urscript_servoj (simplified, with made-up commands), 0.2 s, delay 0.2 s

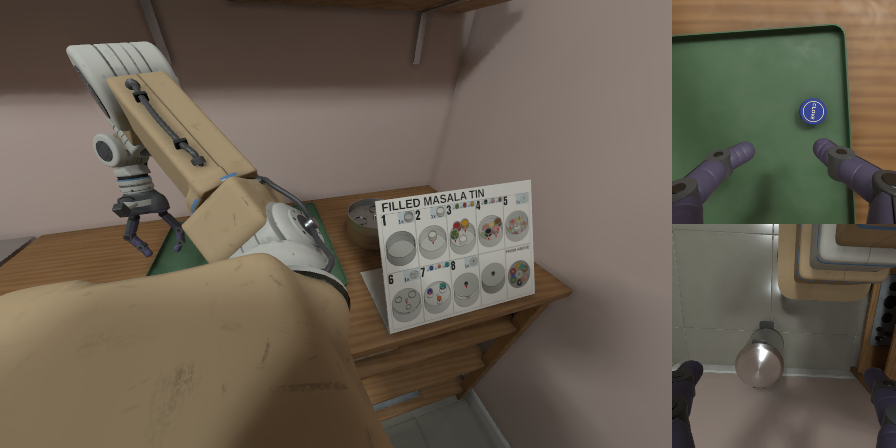R joints 116 34 -91 137 -84 23 104, 273 -212 125, 0 0 -100, 0 100 0, 126, tips 0 -74 146, 0 74 147. L joints 41 139 -135 70 -32 66 29, -264 607 125, 1 -25 -97, -100 0 -1, 47, tips 0 32 146, 0 -32 146. Torso joints 474. Base. Head 75 35. Camera 43 87 500, 22 78 -58, 96 -27 0
right: servoj([2.0263, 0.5960, -1.5809, 2.3909, -1.4603, 0.4101, 1.8177])
right: rq_move(0)
right: set_thumb([0.000, -0.074, 0.146])
right: set_index([0.000, 0.074, 0.147])
left: servoj([0.7092, 2.4337, -2.3488, 1.2242, -0.5636, 1.1460, 0.5146])
left: rq_move(160)
left: set_thumb([0.000, 0.032, 0.146])
left: set_index([0.000, -0.032, 0.146])
set_torso([0.474])
set_base([0.000, 0.000, 0.0000])
set_head([1.3015, 0.6180])

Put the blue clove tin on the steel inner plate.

right: servoj([2.0267, 0.5941, -1.5808, 2.3910, -1.4606, 0.4099, 1.8196])
left: servoj([0.8705, 2.4298, -2.5308, 1.1585, -0.5451, 1.1081, 0.4699])
left: set_index([0.000, -0.032, 0.147])
set_head([1.2986, 0.6193])
